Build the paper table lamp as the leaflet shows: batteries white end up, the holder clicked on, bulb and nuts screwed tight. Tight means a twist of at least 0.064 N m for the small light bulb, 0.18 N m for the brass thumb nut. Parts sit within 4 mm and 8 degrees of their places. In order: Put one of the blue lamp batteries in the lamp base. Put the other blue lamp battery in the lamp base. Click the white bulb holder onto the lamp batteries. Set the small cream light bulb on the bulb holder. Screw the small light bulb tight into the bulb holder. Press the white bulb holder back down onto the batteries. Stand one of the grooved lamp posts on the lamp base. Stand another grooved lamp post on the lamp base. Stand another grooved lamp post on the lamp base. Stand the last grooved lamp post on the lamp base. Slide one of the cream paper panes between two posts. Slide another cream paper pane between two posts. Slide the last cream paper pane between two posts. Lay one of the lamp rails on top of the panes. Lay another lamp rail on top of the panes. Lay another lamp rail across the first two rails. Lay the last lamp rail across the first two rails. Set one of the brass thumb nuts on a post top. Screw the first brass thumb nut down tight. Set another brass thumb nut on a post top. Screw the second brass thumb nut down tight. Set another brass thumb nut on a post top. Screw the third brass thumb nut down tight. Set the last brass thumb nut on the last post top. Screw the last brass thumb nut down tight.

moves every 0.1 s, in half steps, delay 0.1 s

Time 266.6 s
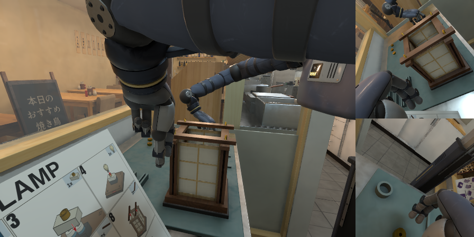C514 R533577465500600499592500461039t515520625i523574626m506573625r490540566l479539559e573499501 L490534321500600500495500400020t515471624i524435625m506436625r490460566l479461560e550492254

R500500500500500500500
hold
R500504500
R502522499
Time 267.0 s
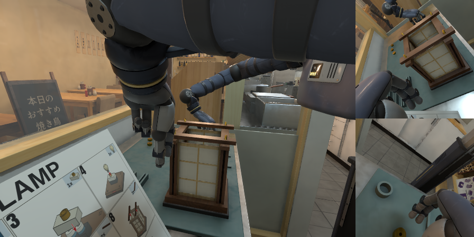C514 R533577465500600500592500461039t515520625i523574626m506573625r490540566l479539559e573499501 L490534321500600500495500400020t515471624i524435625m506436625r490460566l479461560e550492254

R503544501
R503550501
R502544499
R500526500
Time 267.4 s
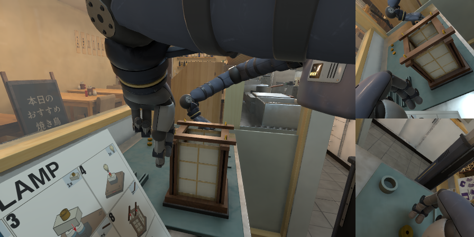C514 R533584465500600500592500461039t515520625i523574626m506573625r490540566l479539559e572502500 L490534321500600500495500400020t515471624i524435625m506436625r490460566l479461560e550492254

R500508500
hold
Ri500499500
Rt500505500i500495500m500496500
Rt500506500i500494500m500495500
